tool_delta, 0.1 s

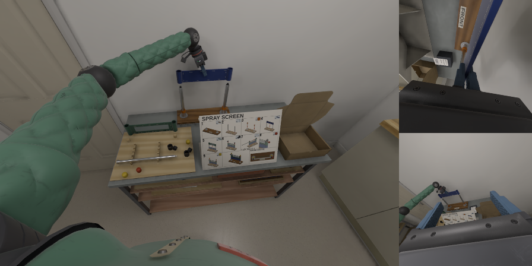R 593 -16 315, -29 31 91, 96 13 26, 110. L 31 441 880, 37 93 4, -11 0 99, 6. Base. Head 8 48. Camera 1598, 0 75 66, 100 1 0

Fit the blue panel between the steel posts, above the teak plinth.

R501498500500500500500 L505502512499500500495 B500500500 E499500
